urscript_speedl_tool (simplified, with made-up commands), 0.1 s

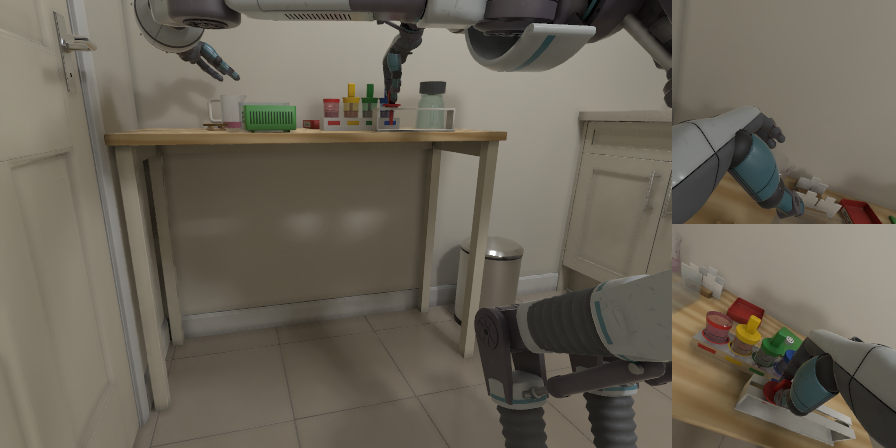R 170 -59 1196, 0 100 4, -14 -4 99, 0, tips 21 44 153, 24 72 155, 9 54 93. L -349 -126 1286, 63 54 55, 57 15 -80, 97, tips 21 0 154, 30 -117 155, 5 -117 155. Camera 887, 0 28 96, 100 0 0

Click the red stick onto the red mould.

right: speedl(in_tool([0.001, 0.002, -0.050, 0.00, 0.00, 0.00]), a=5)
right: rq_move(255)
right: set_thumb([0.010, 0.081, -0.042])
right: set_index([0.018, -0.076, -0.048])
right: set_middle([0.000, 0.000, 0.000])
left: speedl(in_tool([0.000, 0.000, 0.000, 0.00, 0.00, 0.00]), a=5)
left: rq_move(47)
left: set_thumb([0.000, 0.000, 0.000])
left: set_index([0.000, 0.000, 0.000])
left: set_middle([0.000, 0.000, 0.000])
